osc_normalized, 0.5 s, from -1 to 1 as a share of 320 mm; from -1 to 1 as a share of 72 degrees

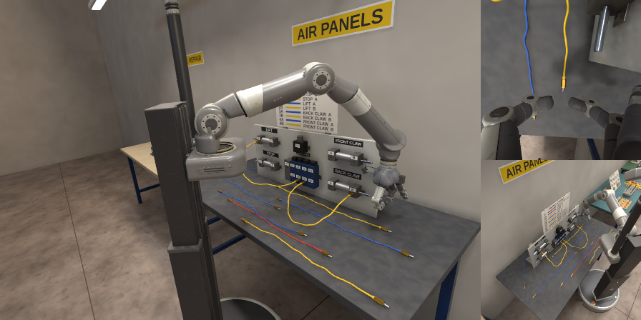R 720 57 122, -2 0 -100, 79 62 -1, 24, tips 0 -24 158, 30 125 157, 0 23 160, -30 122 159. Base. Camera 197 -926 701, -5 95 -31, 99 2 -10

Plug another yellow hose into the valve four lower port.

[0.019, 0.015, -0.107, 0.000, 0.000, 0.000, 0.68, 0.000, 0.000, 0.000, 0.000, 0.000, 0.000, 0.000, 0.000, 0.000, 0.000, 0.000, 0.000, 0.000, 0.000, 0.000]
